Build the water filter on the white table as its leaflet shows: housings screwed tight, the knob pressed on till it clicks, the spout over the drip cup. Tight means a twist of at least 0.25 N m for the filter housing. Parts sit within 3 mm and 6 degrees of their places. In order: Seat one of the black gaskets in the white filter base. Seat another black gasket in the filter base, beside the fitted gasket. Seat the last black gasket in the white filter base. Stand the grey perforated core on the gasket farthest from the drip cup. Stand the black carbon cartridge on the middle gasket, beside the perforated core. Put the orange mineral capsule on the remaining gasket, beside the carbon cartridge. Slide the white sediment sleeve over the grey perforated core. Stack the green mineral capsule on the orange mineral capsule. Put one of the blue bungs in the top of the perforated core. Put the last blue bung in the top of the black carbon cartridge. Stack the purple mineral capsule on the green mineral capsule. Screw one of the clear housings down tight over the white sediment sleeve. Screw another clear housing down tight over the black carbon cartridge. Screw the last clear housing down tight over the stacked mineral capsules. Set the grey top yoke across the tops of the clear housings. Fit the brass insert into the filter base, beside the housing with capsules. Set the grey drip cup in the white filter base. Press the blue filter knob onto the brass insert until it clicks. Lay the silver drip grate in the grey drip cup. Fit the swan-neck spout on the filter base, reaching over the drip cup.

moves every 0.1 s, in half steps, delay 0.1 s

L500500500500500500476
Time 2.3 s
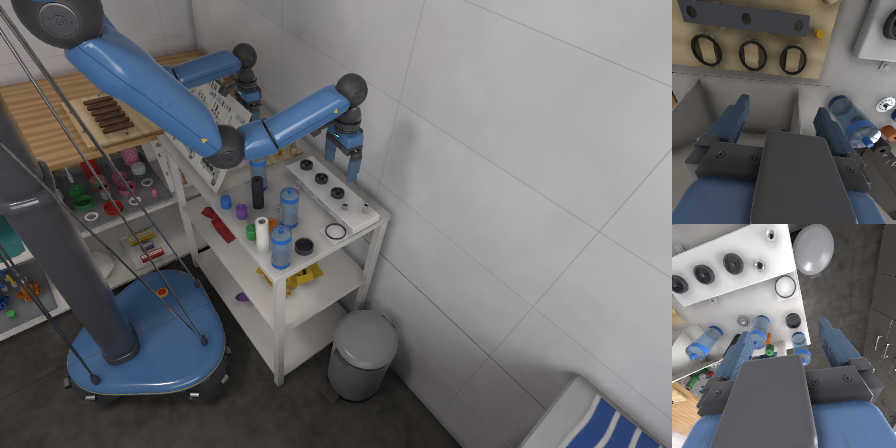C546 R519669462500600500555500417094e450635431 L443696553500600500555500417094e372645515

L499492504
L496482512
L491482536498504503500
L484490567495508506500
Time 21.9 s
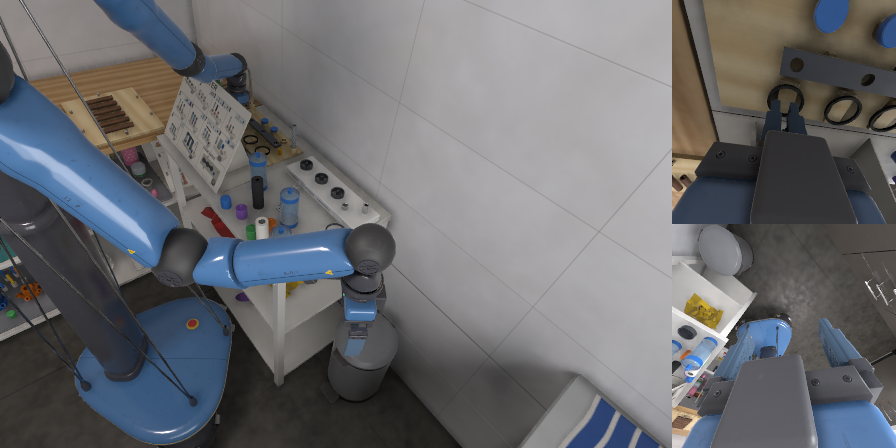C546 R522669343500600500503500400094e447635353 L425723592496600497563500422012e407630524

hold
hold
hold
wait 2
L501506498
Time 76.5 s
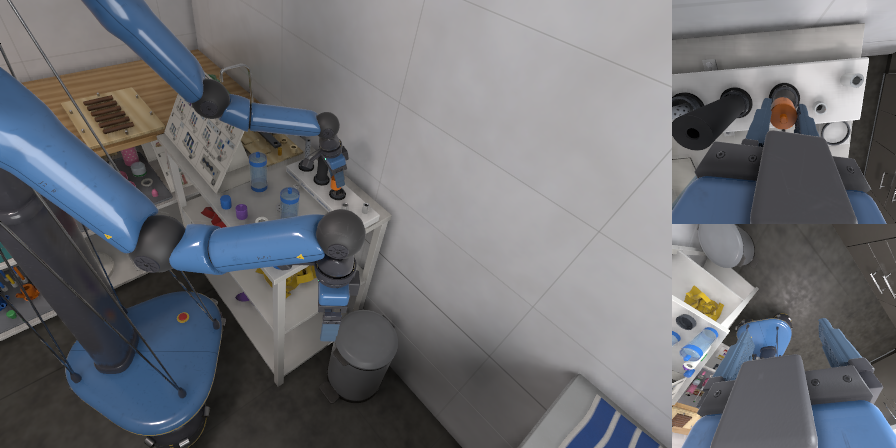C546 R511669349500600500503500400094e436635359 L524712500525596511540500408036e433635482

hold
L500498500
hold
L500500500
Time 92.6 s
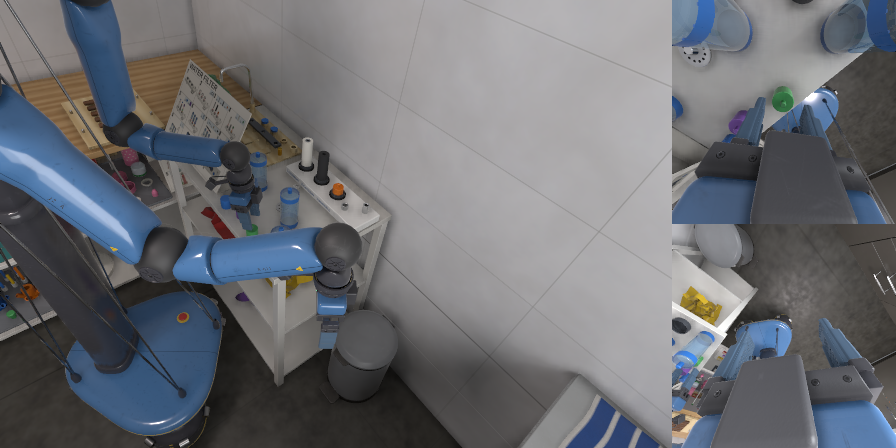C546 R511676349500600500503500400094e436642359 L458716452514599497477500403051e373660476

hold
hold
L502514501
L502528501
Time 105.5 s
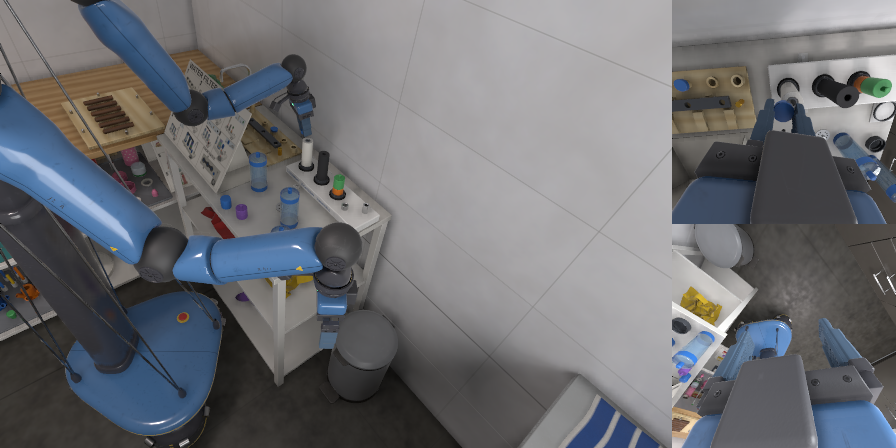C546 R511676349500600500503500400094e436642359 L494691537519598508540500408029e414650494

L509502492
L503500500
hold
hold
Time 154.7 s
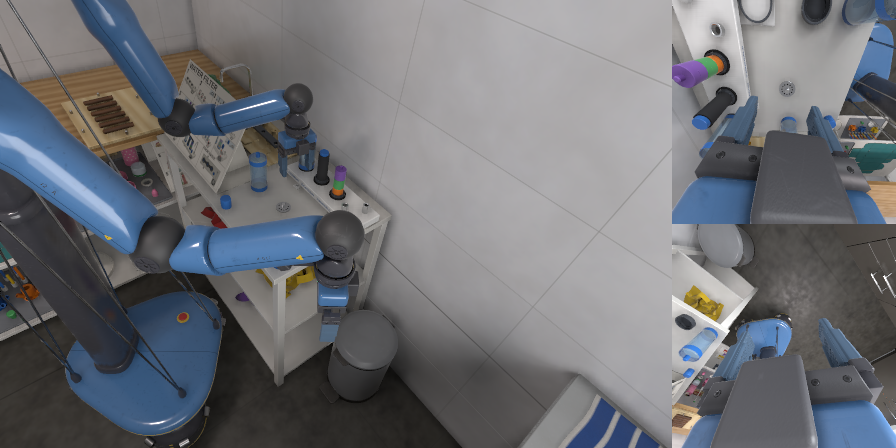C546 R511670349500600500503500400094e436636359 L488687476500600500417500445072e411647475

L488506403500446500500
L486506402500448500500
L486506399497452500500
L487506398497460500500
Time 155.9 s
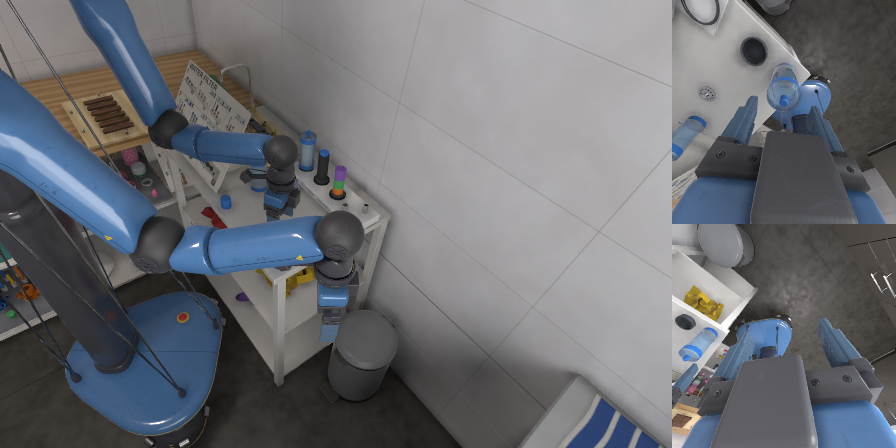C546 R511670349500600500503500400094e436636359 L482692429500600500464500407072e410647461

hold
hold
L500510500
L500526500
L500546500
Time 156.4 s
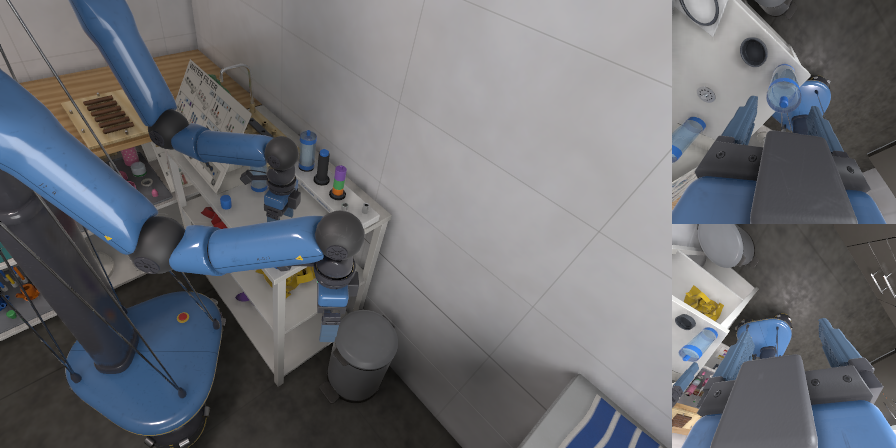C546 R511670349500600500503500400094e436636359 L482694429500600500464500407072e410647461

L500562500
L500564500
L500556500
L500538500
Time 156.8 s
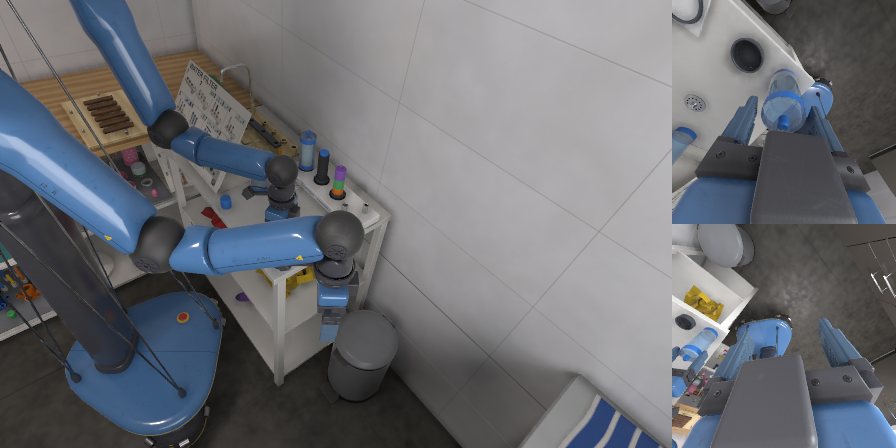C546 R511670349500600500503500400094e436636359 L482707429500600500464500407072e409647461

L500522500498500499473
L500510500
L497504500
hold
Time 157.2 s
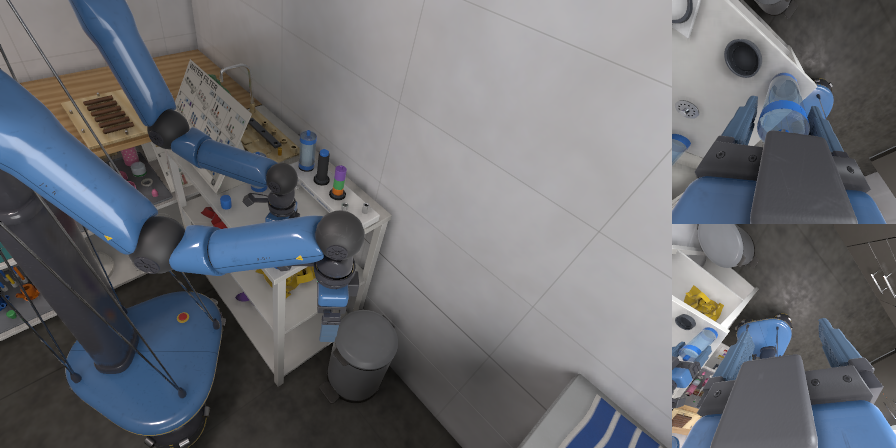C546 R511670349500600500503500400094e436636359 L482712429500600500464500407068e409647461

hold
hold
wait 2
L500484500500496500500
L502468504500490500500
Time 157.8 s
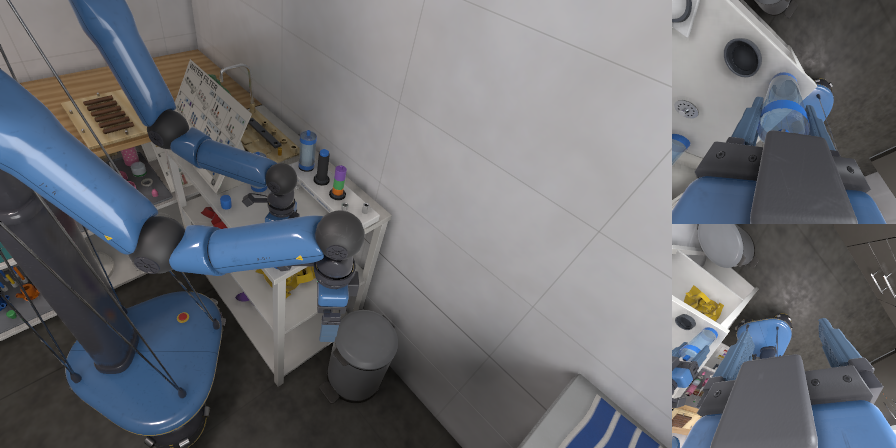C546 R511670349500600500503500400094e436636359 L482712429500600500464500407057e409647461

L505450517500474500500
L509438530500456500500
L514440547500442500500
L518450558502432501500
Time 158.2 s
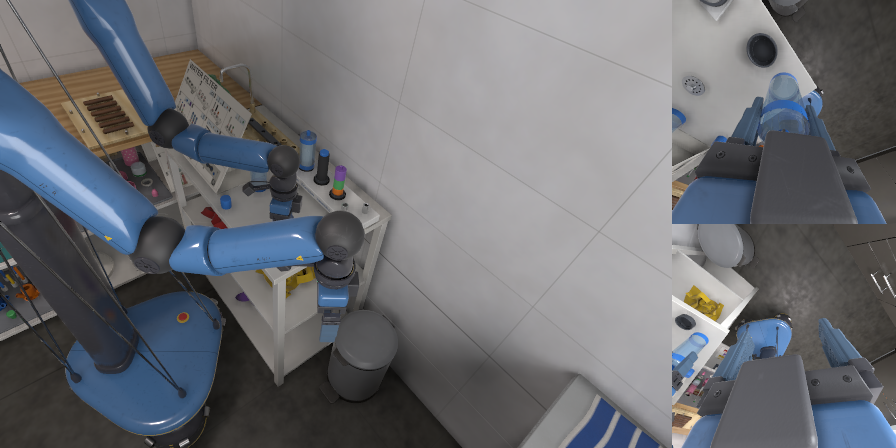C546 R511670349500600500503500400094e436636359 L484700434501600499489500401057e409647463

L520460562502426501500
L520466562500424500500
L518472561500422500500
L518474558500420500500
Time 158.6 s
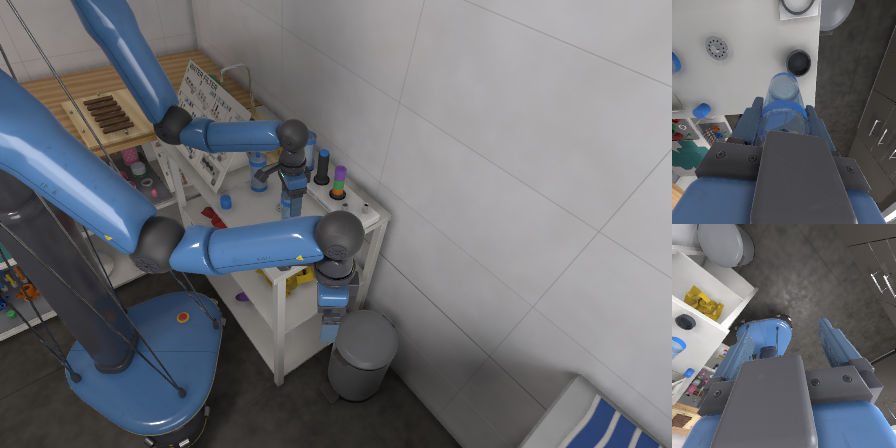C546 R511670349500600500503500400094e436636359 L488692448500600500545500411057e411647466

L518476558500420500500
L519478556500418500500
L517478555502418501500
L516478557502418501500
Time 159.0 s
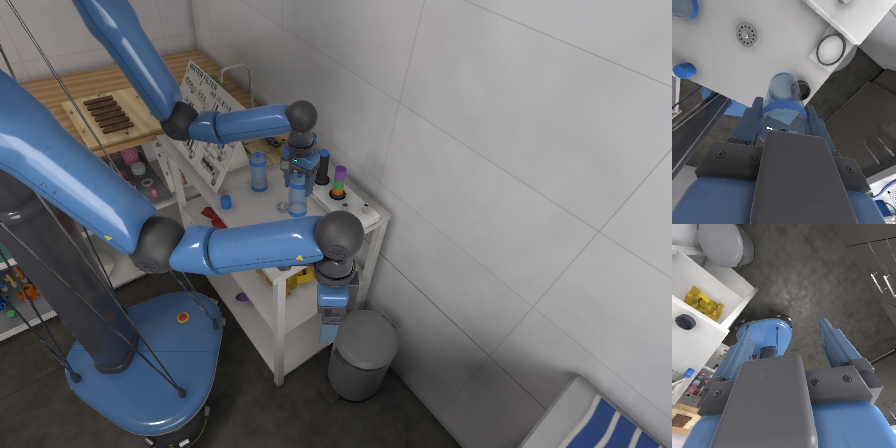C546 R511670349500600500503500400094e436636359 L492687461500600499589500455057e414646470

L517476555501416498500
L517478555501416498500
L517478555501418498500
L516476557500418497500
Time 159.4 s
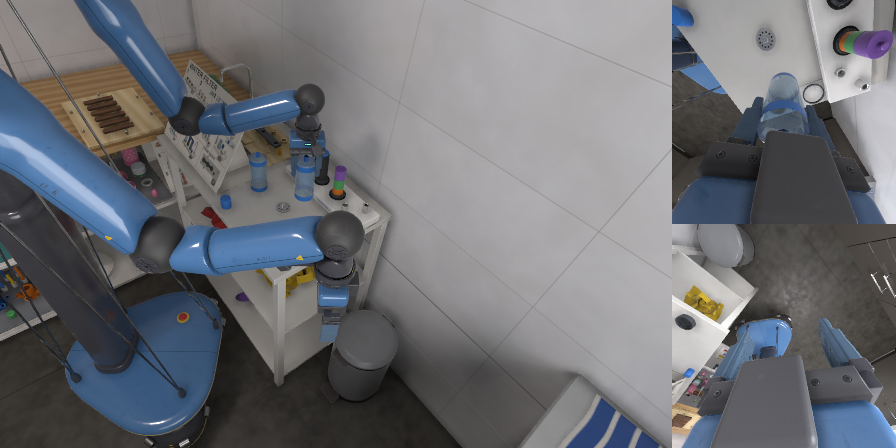C546 R511670349500600500503500400094e436636359 L496682473500600500598500519057e418644473

L518476558498420493500
L522476559498420490500
L521476560499420492500
L520474565498424493500
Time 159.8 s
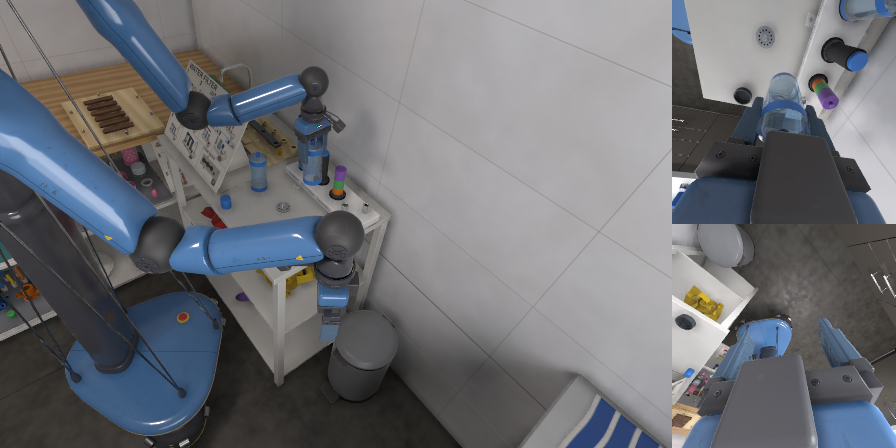C546 R511670349500600500503500400094e436636359 L501677487505600500568496573057e421643478

L520472567498426496500
L523472570497428497500
L524474576497436497500
L523478577497446500500
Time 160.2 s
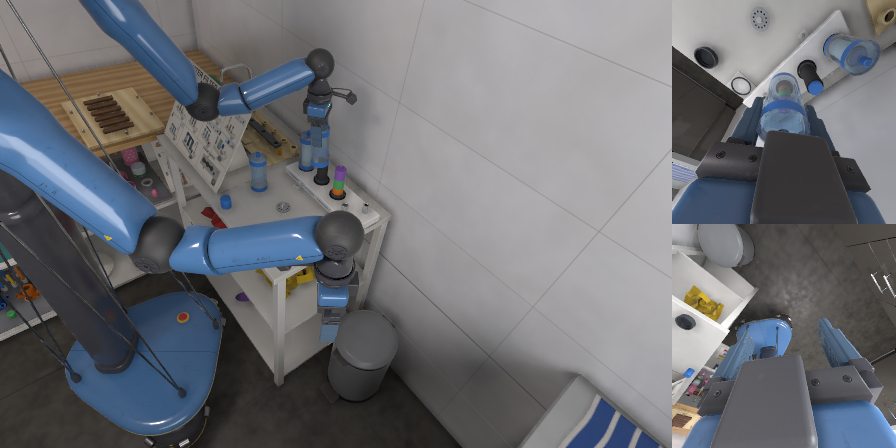C546 R511670349500600500503500400094e436636359 L506671502508600501518497598057e427639484

L521488570499468504500
L516498559499490507500
L507508536498498509500
L500510513498500509500
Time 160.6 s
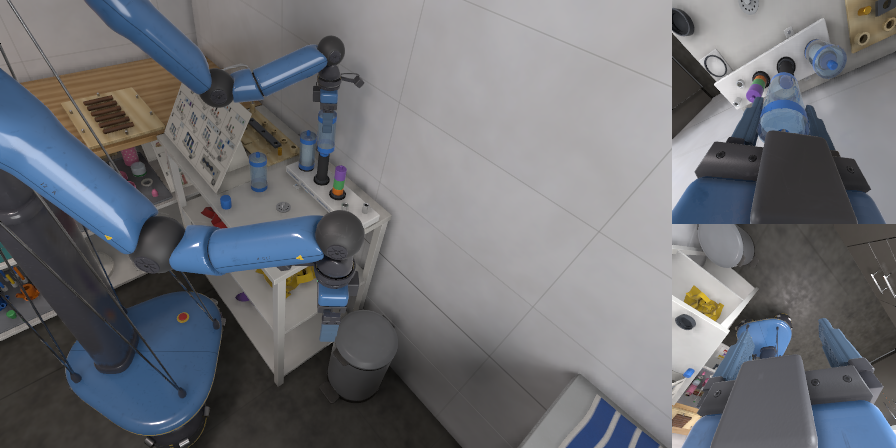C546 R511670349500600500503500400094e436636359 L510670517503600501498499600057e434633492

L499506502499500504500
hold
hold
hold
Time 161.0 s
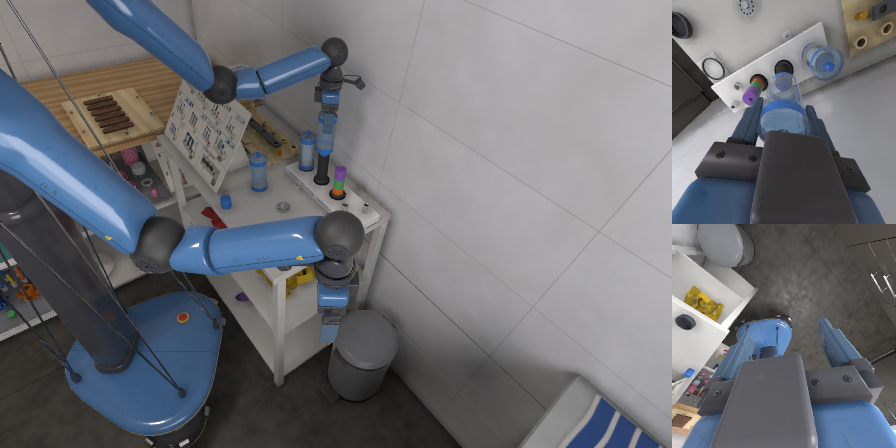C546 R511670349500600500503500400094e436636359 L510671518500600500497500600057e436631493

hold
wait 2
L500514500
L498530499
L498552499
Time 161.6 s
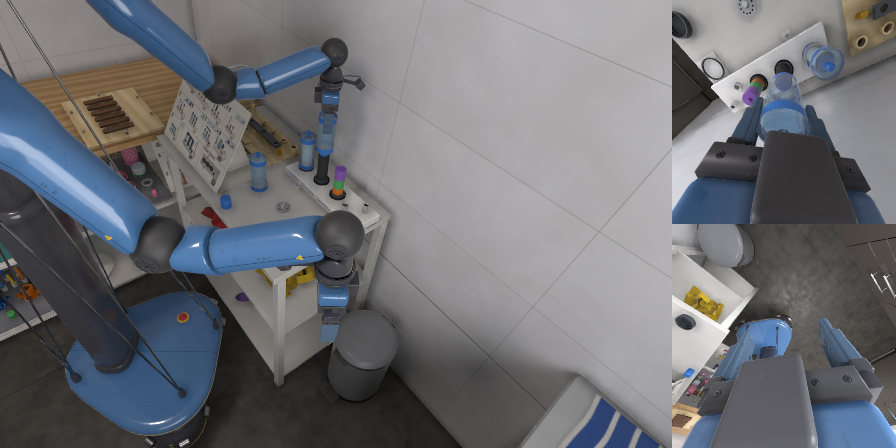C546 R511670349500600500503500400094e436636359 L510672518500600500497500600057e436631493

L500570500
L498580499
L498578499
L500568500
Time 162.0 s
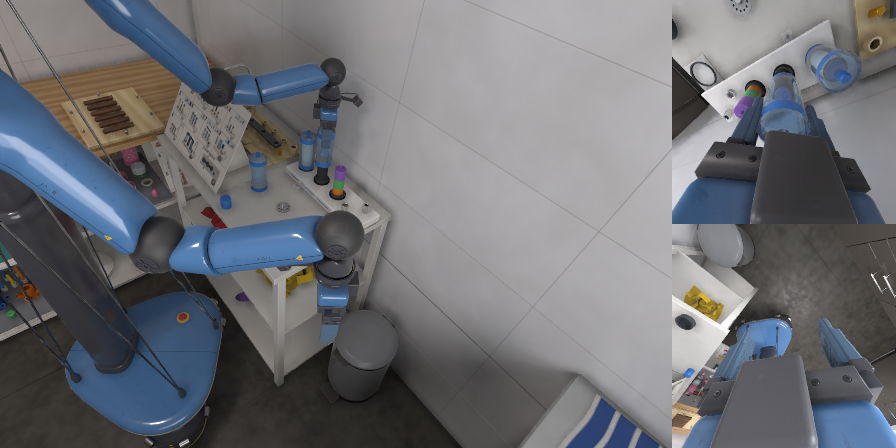C546 R511670349500600500503500400094e436636359 L510687517500600500497500600057e434633492

L500554500
L499536502
L500518500500508500500
L500506500500550500500
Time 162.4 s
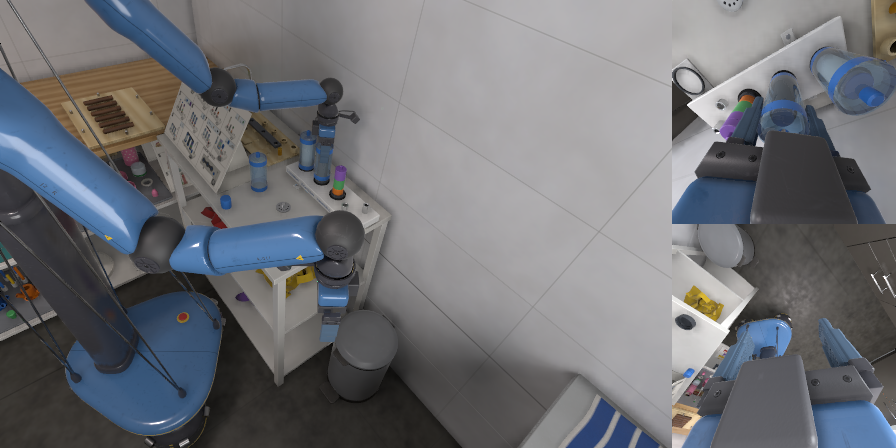C546 R511670349500600500503500400094e436636359 L510700517500600500497500600057e434632492

L500500500500592500500
L500500500500610500500
L500500500500614500500
L502500501500614500500
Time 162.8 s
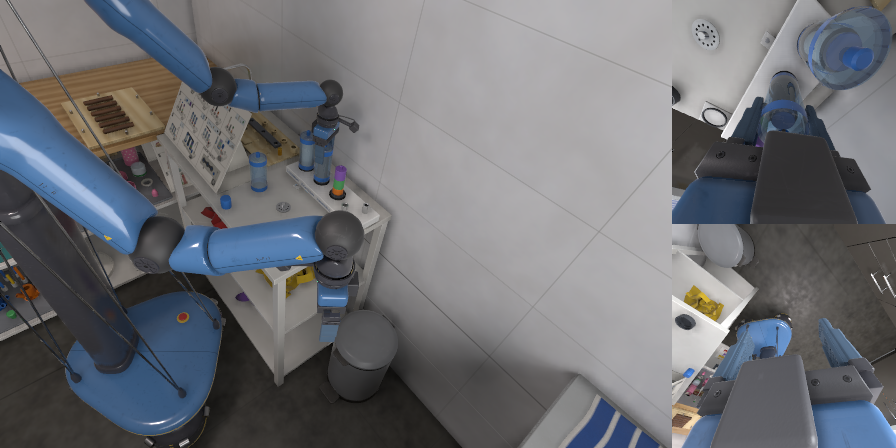C546 R511670349500600500503500400094e436636359 L510701517500600500554500584057e435632492

L502500501500614500500
L502500501500614500500
L502500501500614500500
L500500500500614500500
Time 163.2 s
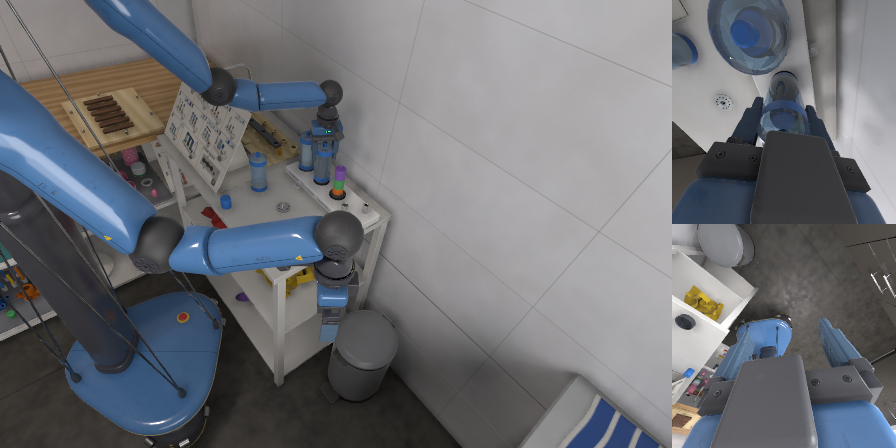C546 R511670349500600500503500400094e436636359 L510701517500600500599500512057e435632492

L500500500500614500500
L501500498500614500500
L501500498500616500500
L501500498500614500500
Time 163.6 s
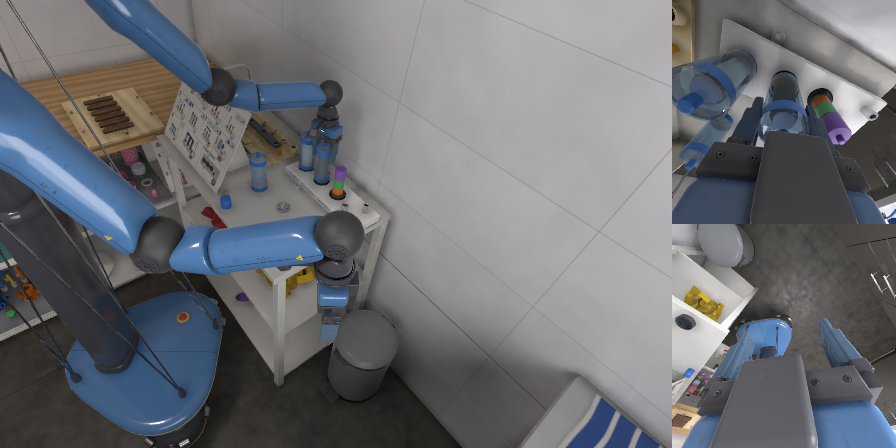C546 R511670349500600500503500400094e436636359 L510701517500600500572500431057e435632492

L501500498500614500500
L501500498500614500500
L500500500500614500500
L498500499500614500500
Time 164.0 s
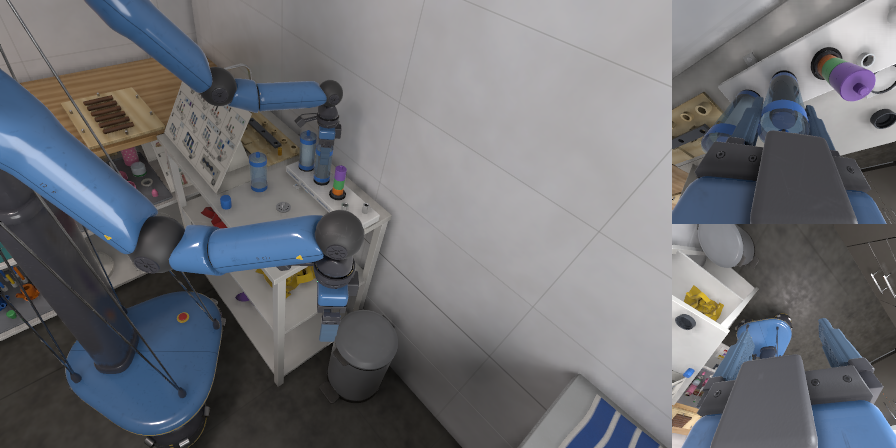C546 R511670349500600500503500400094e436636359 L510701517500600500492500400057e435632492

L498500499500614500500
L498500499500616500500
L498500499500614500500
L498500499500614500500
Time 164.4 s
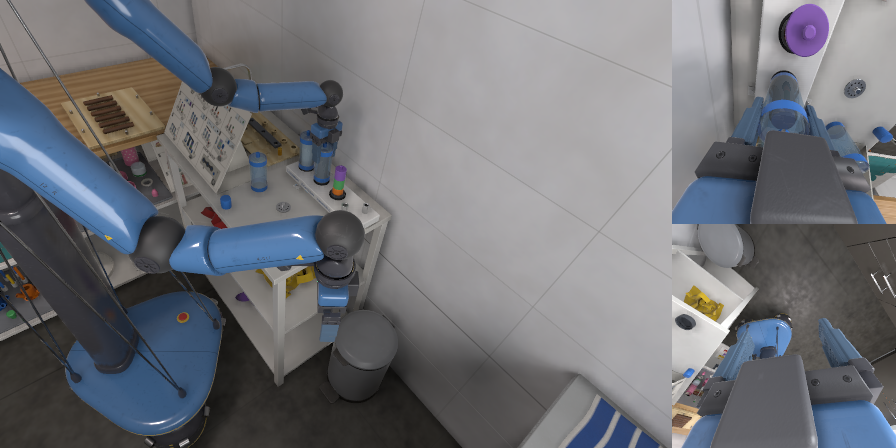C546 R511670349500600500503500400094e436636359 L510701517500600500418500443057e435632492

L498500499500614500500
L498500499500614500500
L498500499500614500500
L500500500500614500500
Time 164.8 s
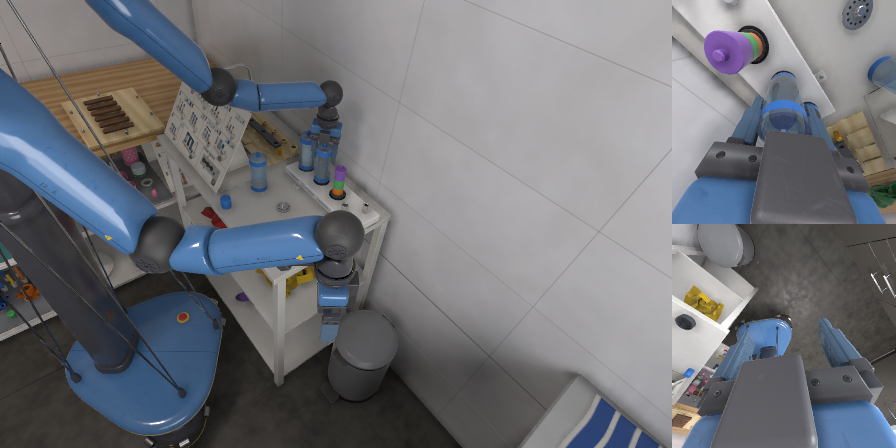C546 R511670349500600500503500400094e436636359 L510701517500600500404500527057e435632492

L500502500500608500510
L500500500500566500500
L500500500500522500500
hold
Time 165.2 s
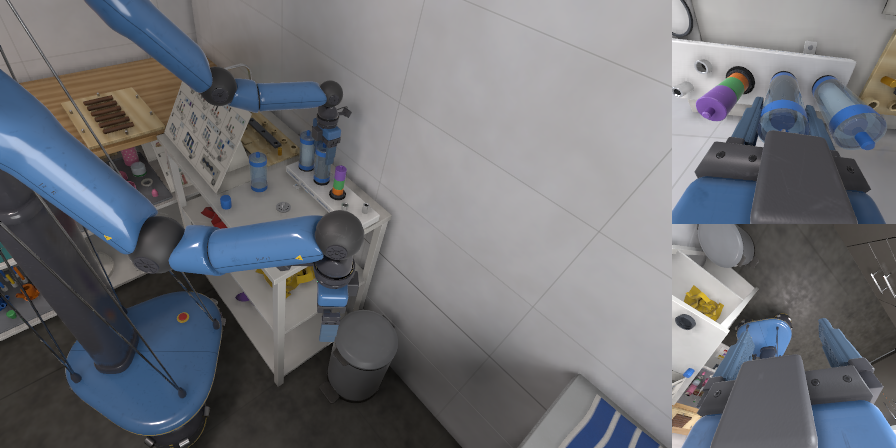C546 R511670349500600500503500400094e436636359 L510701517500600500446500584057e435632492

hold
hold
L499498502500492500500
L499498502500452500500
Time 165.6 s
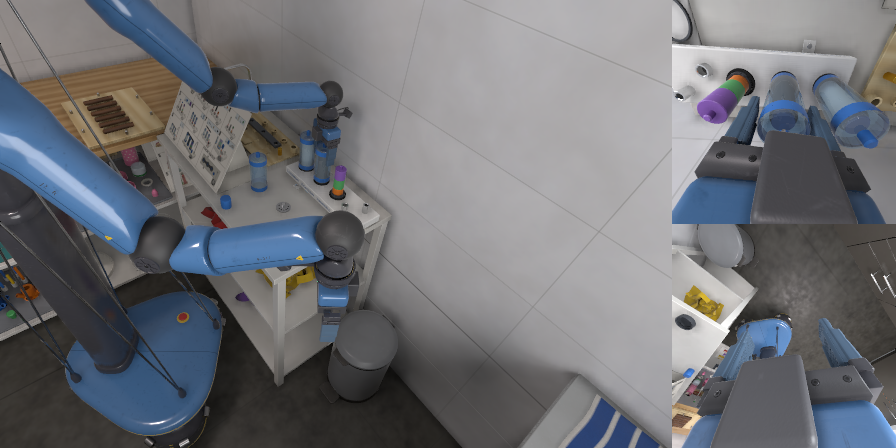C546 R511670349500600500503500400094e436636359 L510702517500600500447500585067e435632492

L500498500500412500500
L500500500500396500500
L500500500500392500500
L498500499500392500500
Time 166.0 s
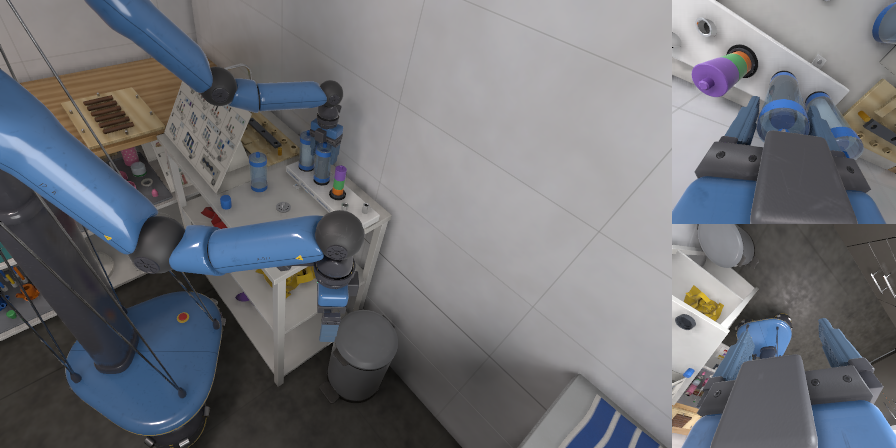C546 R511670349500600500503500400094e436636359 L510702517500600500410500544067e435632493

L498498499500392500500
L498498499500392500500
L500500500500394500500
L500500500500392500500
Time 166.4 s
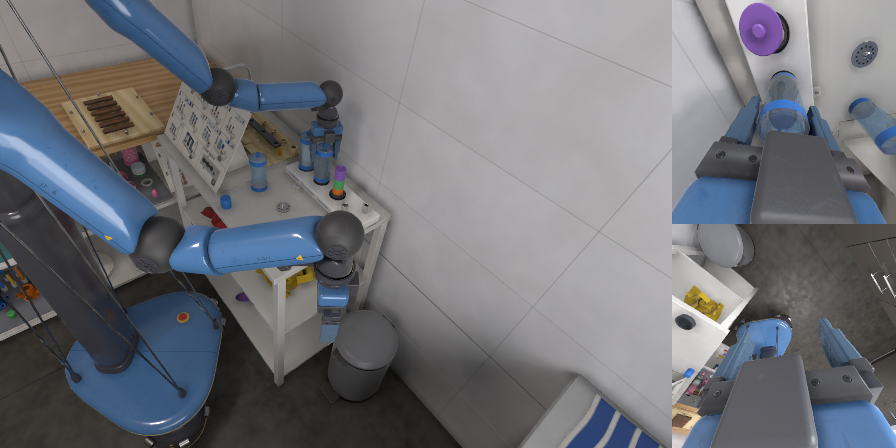C546 R511670349500600500503500400094e436636359 L510701517500600500407500462067e434632492

L500498500500392500500
L500500500500392500500
L500500500500392500500
L500498500500392500500
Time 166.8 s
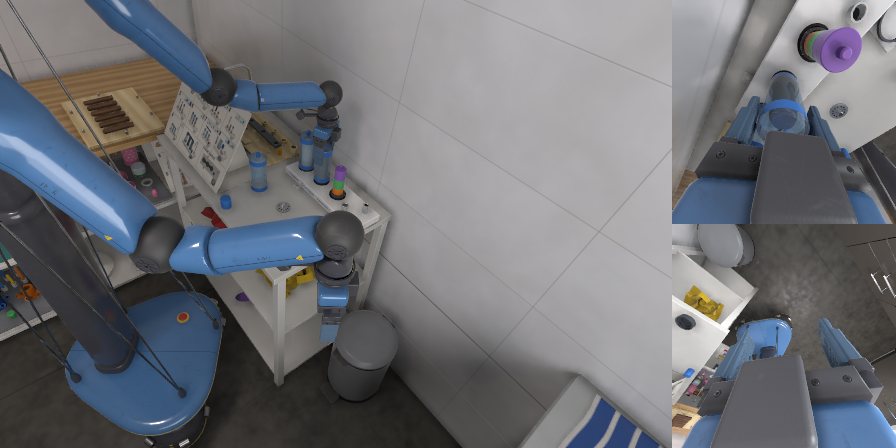C546 R511670349500600500503500400094e436636359 L510702517500600500466500406067e434632492

L500498500500392500500
L500500500500394500500
L500500500500392500500
L500498500500392500500
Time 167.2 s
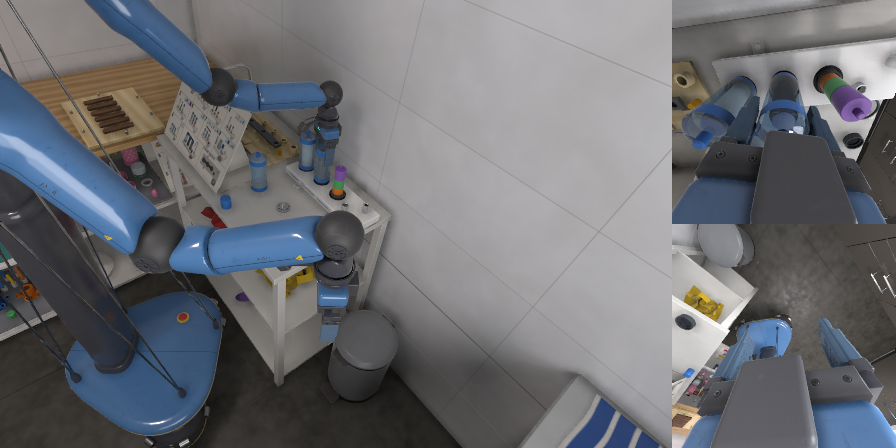C546 R511670349500600500503500400094e436636359 L510702517500600500547500412067e435632492

L500498500500392500500
L500500500500394500500
L500500500500394500500
L500500500500392500500
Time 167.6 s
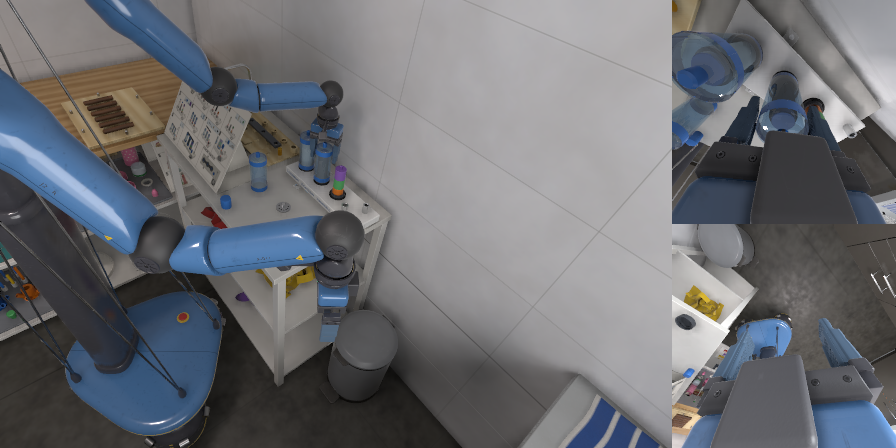C546 R511670349500600500503500400094e436636359 L510702517500600500597500475067e435632492

L499500502500398500478
L499498502500438500500
L500498500501480498500
hold
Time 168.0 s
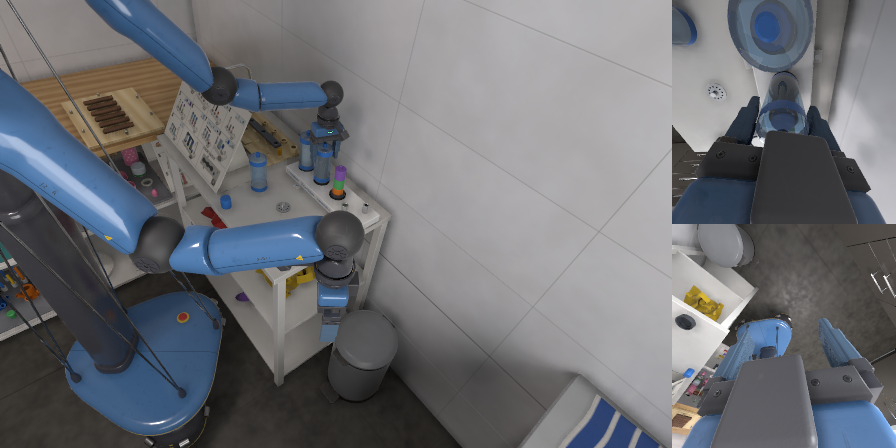C546 R511670349500600500503500400094e436636359 L510702517499600500591501542067e435632493

hold
hold
hold
hold
L500500500500546500500
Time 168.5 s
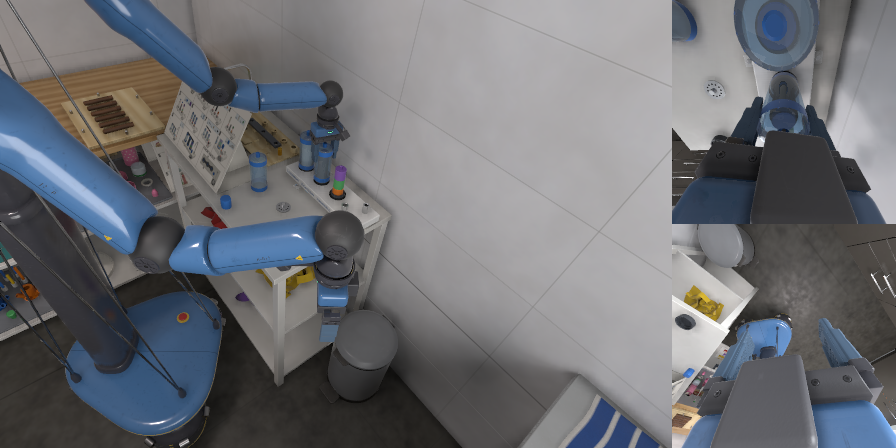C546 R511670349500600500503500400094e436636359 L510701517500600500590500543058e435632492

L500500500500594500500
L500500500500608500500
L500500500500606500500
L500500500500608500500
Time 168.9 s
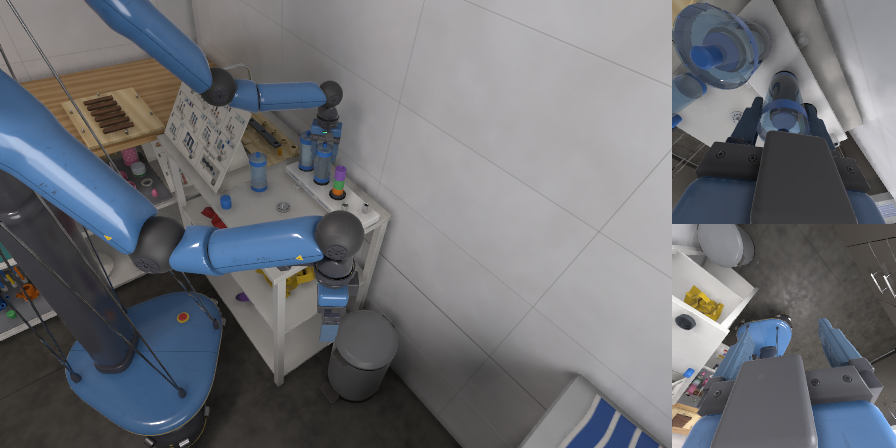C546 R511670349500600500503500400094e436636359 L510701517500600500598500478058e435632492

L500500500500608500500
L500500500500608500500
L500500500500608500500
L500500500500608500500
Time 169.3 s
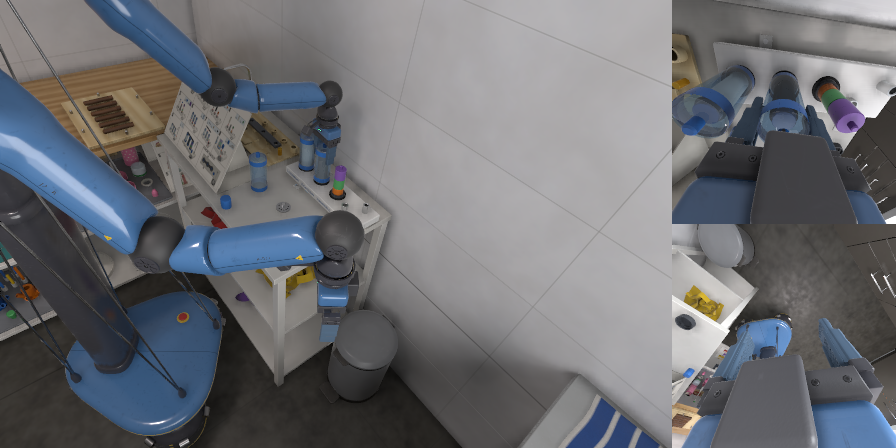C546 R511670349500600500503500400094e436636359 L510702517500600500549500413058e434632492

L500500500500608500500
L500500500500608500500
L500500500500608500500
L500500500500608500500
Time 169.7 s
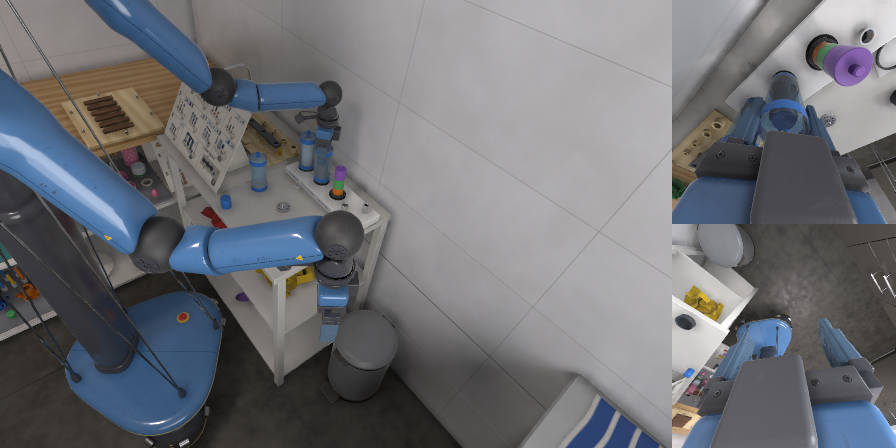C546 R511670349500600500503500400094e436636359 L510702517500600500468500405058e434632492

L500500500500608500500
L500500500500608500500
L500500500500608500500
L500500500500608500500
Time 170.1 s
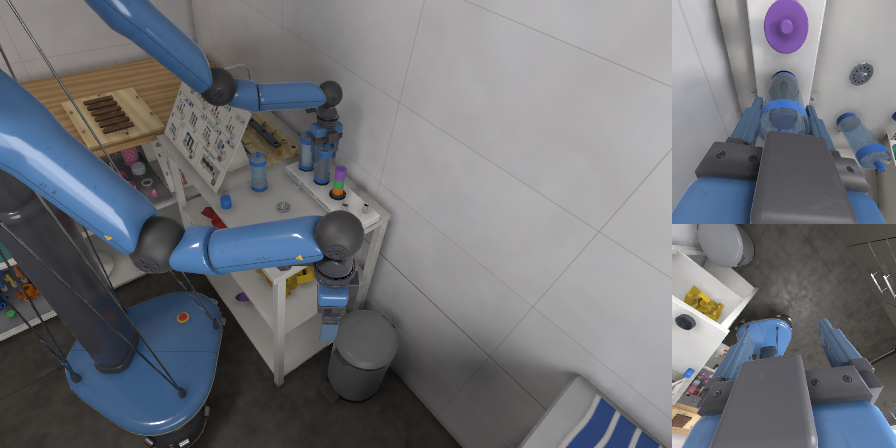C546 R511670349500600500503500400094e436636359 L510702517500600500408500460058e435632493

L500500500500608500500
L500500500500608500500
L500500500500608500500
L500500500500608500500
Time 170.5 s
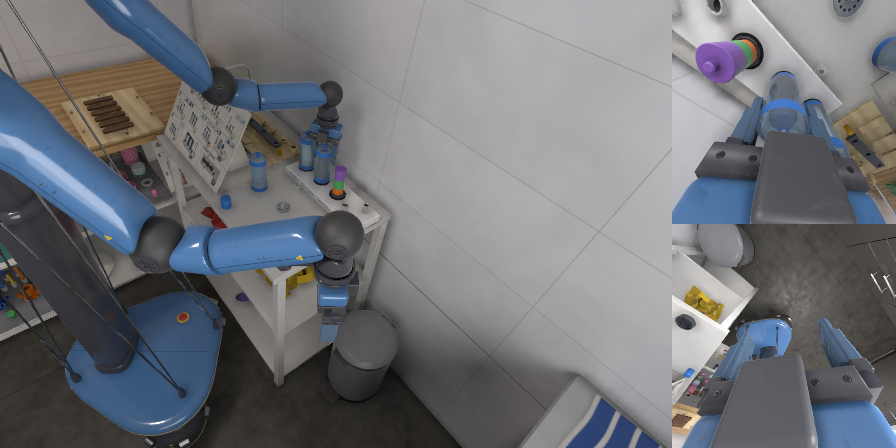C546 R511670349500600500503500400094e436636359 L510702517500600500409500541058e435632493

L500500500500600500510
L500500500500560500509
L500500500500520500500
hold
